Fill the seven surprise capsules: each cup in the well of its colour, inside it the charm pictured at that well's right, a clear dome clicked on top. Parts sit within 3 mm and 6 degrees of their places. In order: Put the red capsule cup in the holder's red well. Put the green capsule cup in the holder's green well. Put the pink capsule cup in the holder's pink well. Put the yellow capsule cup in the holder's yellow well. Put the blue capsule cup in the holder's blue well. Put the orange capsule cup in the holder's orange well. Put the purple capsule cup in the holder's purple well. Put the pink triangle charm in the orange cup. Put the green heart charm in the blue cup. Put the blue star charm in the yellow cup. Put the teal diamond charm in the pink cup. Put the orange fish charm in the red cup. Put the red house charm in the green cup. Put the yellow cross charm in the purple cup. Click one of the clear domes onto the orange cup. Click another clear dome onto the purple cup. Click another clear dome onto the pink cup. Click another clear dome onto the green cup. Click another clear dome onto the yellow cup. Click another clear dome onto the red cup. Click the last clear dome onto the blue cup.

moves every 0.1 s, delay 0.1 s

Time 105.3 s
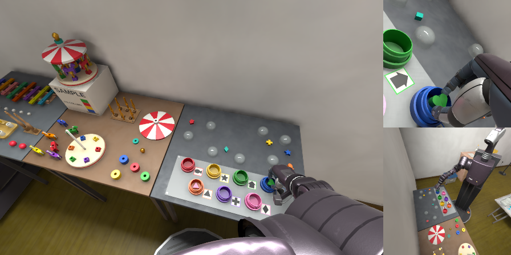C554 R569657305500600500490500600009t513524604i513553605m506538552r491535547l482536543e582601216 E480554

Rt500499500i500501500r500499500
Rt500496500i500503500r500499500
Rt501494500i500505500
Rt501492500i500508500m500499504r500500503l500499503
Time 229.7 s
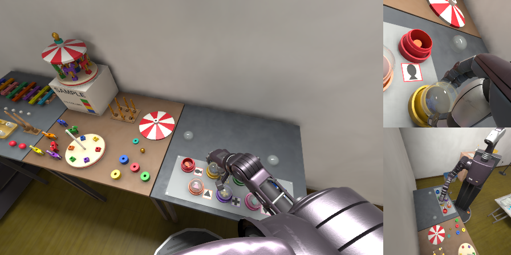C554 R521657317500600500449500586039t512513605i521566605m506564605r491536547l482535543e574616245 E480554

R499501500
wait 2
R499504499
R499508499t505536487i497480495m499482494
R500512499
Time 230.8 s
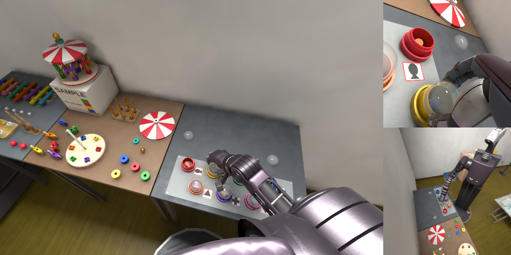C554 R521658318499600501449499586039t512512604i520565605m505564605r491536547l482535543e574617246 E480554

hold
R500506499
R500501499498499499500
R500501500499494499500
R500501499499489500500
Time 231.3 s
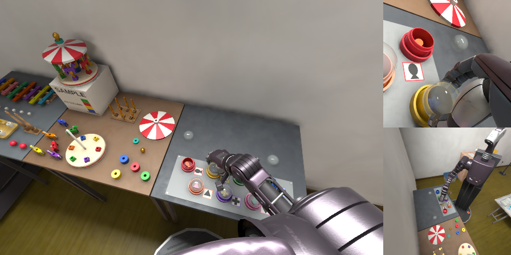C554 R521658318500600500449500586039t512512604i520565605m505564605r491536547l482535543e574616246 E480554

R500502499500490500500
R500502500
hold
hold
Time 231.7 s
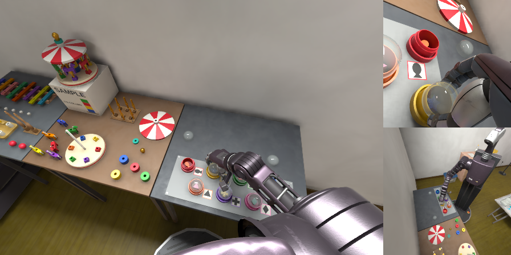C554 R521657317500600500440500580040t513512604i520565605m505564605r491536547l482535543e578614248 E480554

R499501500t501520497i499490499m500491498
R499500500t501500500i500500501m500499500
Rt500498500i500502500m500502500
Rt500496500i500504500m500504500
Rt500490499i500510499m500510499r500500501l500500501
Ri500510500m500511500r500499504l501498502
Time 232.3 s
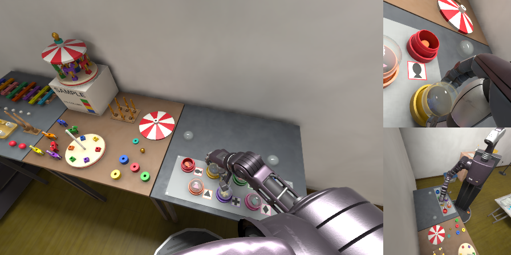C554 R521657317500600500440500580047t512508604i520569606m505567605r491536547l482535543e578614248 E480554

Rt500495500i500504500m500506500r500499503l500498504
Rt500500501r500499505l500499503
R499493500t500498501i500502500m500503500r500500503
R499480501r500501503l501500501
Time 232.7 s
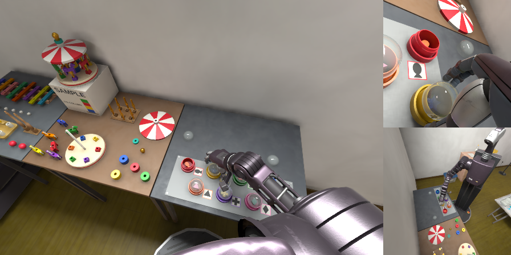C554 R521657317500600500440500580061t512502604i520575605m505576605r491534552l482533546e578614248 E480554

R494472509t500498500i500503500m500503500r500500502l501500501
R486472523l500500501
R477480536l500500501
R471490545500501500500r500499501l500500501
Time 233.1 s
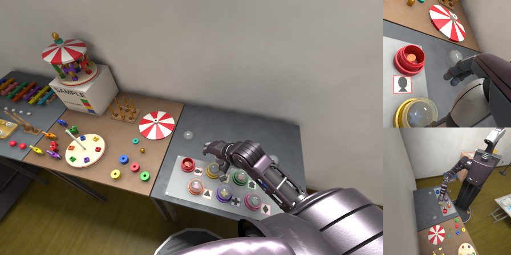C554 R517648323500600500440500580067t512499605i520579606m505579605r491535554l482533548e578614255 E480554

R468496549l500500501
R468499550500501500500l500500501
R468502549l501500501
R469507547500501500500l501500501
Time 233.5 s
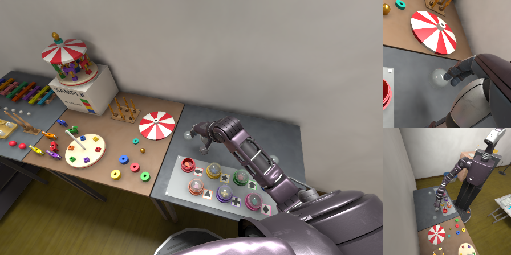C554 R506646341500600499441501581067t512499605i520579606m505579605r491534555l482533549e565617273 E480554

R473512541
R480518531501501500500
R487517520
R494511508
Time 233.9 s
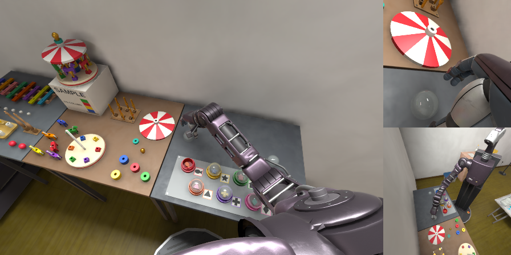C554 R496651356500600499441501581067t512499605i520579606m505579605r491534555l482533550e552616285 E480554

hold
hold
hold
hold
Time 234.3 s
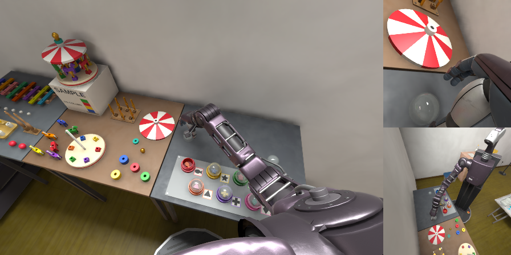C554 R496653358500600500442500581067t512499605i520579606m505579605r491534555l482533550e549616286 E480554

hold
hold
R500500499
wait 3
R500514499t500504500i500496500m500495500
R500528499
R499532498t500504500i500496500m500495500
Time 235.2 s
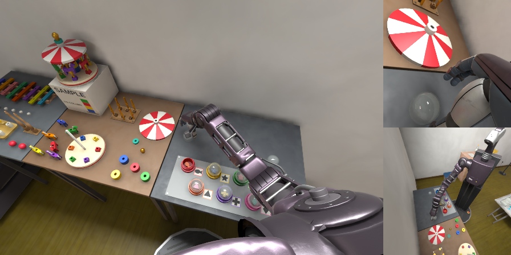C554 R496655358500600500442500581065t512500605i520578606m505578605r491534555l482533550e550617286 E480554

R499525499t500504500i500496500m500495500
R499514499t500504500i500496500m500495500
Rt500504500i500496500m500495500
Rt500504500i500496500m500495500
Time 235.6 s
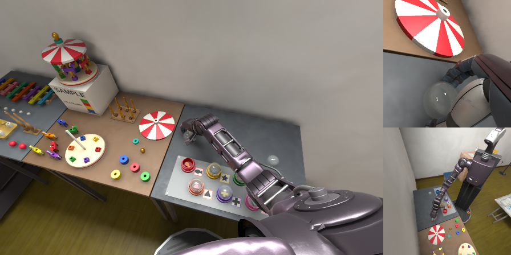C554 R496665357500600500442500581054t513505605i520572605m505571605r491534555l482533550e548618284 E480554

Rt500504500i500496500m500495500
Rt500504500i500495500m500495500
Rt500504500i500495500m500495500
Rt500499500i500495500m500501500
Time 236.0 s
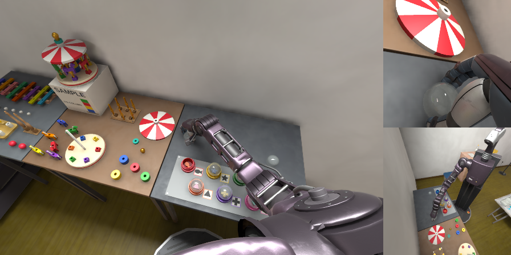C554 R496665357500600500442500581044t513509605i520566606m505565605r491534555l482533550e548618284 E480554

Rt500500499i500499500m500499500
Rt501514498i499494499m500493498r500500499
Rt502529494i499488497m500486496r500500497l500500498
Rt503537490i498483496m500483494
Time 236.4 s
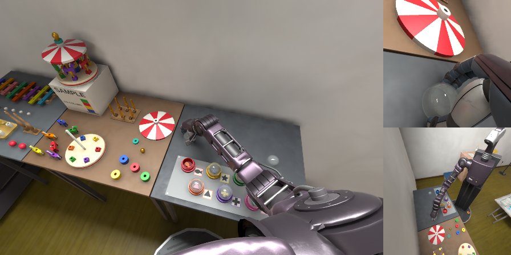C554 R496665357500600500442500581041t513510604i520564605m505564605r491534555l482533550e548618284 E480554

Rl501500498
Rt503536489i498481496m499481494r500500498l501501498
Rr500500498
Ri498481495r500500498l500500498
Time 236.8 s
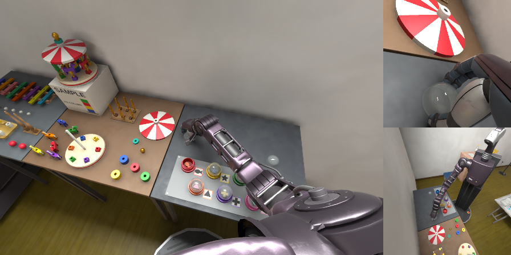C554 R496665357500600500442500581037t513513604i520563605m505562605r492534552l483534547e548618284 E480554

R499492499
R499479497500501500500t503536488r500500498l500500498
R500468488500503500500
R500465473500506500500
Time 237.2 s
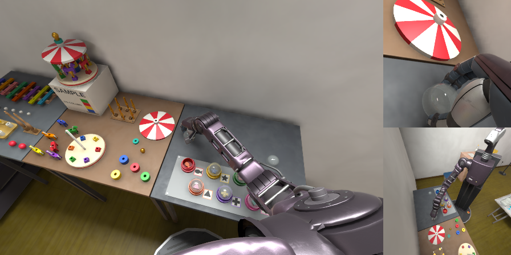C554 R496660357500600500442500582037t513512605i519562605m504562605r492534550l482534545e548618284 E480554

R500472458500507500500t502536488m500483494r500501498l500501499e507511470
R500484446500508500500
R499495442500508500500
R499500442500507499500
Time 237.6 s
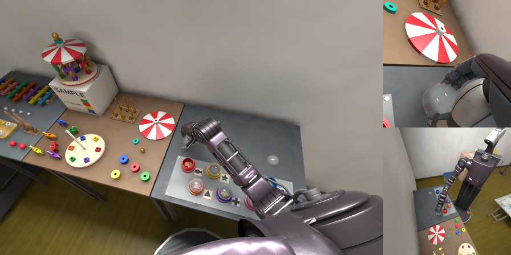C554 R496651340500600500450500587037t512512605i519562605m504562605r492534548l482535543e552621274 E480554

R499505453500506499500
R499512469
R499514483499502500500
hold
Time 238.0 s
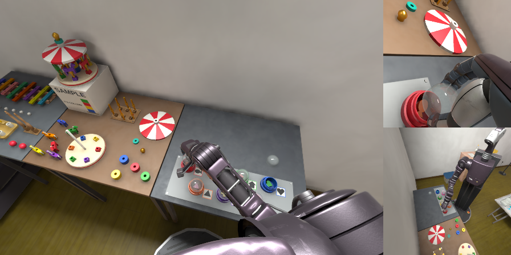C554 R496654325500600501457500590037t512512605i519563605m504562605r492534548l482535543e553625258 E480554

R499503498
hold
hold
R498501501
R498503501
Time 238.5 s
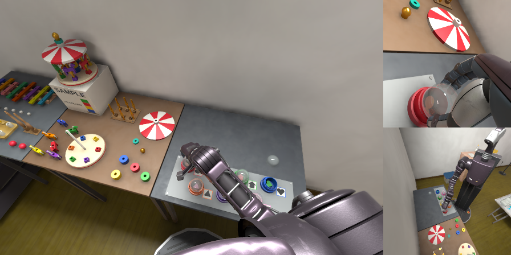C554 R496655323500600500457500590039t512511605i519563605m504562606r492534548l482535543e553625256 E480554

R498503501
R499503500
hold
R499501500
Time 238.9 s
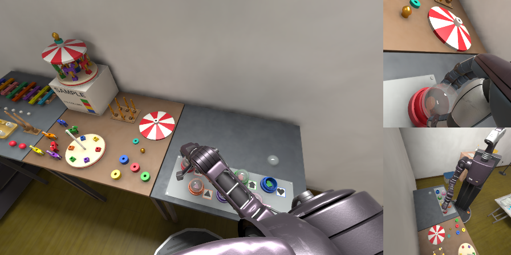C554 R496656324500600500457500590040t512511605i519563605m504563606r492534548l482535543e553625256 E480554

R499501500
hold
R499501500
R499501500
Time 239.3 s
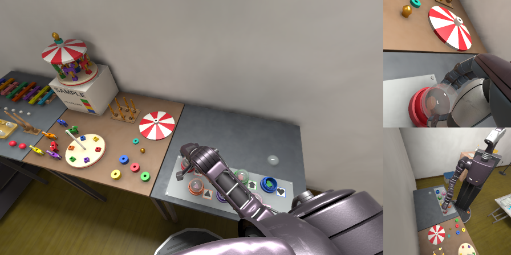C554 R496656324500600500457500590040t512511605i519563605m504563606r492534548l482535543e553625256 E480554

R499502500
hold
hold
hold
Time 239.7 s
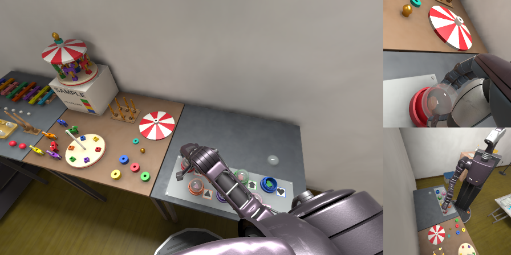C554 R495657324500600500457500590040t512511605i519563605m504563606r492534548l482535543e553625256 E480554

R500505499
R500509499
R500512498
R500515498
R500515499
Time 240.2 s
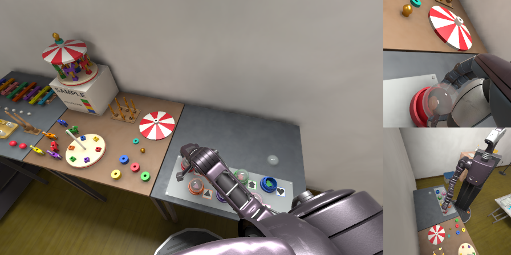C554 R495658325499600501457499590040t512511604i519563605m504562605r492534548l482535543e553625257 E480554

R500514499
hold
hold
R500507499
R500501500499496499500
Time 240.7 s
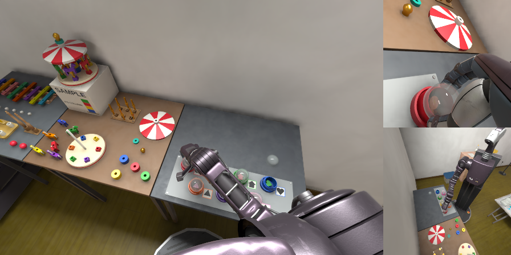C554 R495658325499600501457499590040t511510604i519563605m504562605r492534548l482535543e553625257 E480554

R499501500499479499500
R499502499499459499500
R499502499500446500500
R500502499500447500500
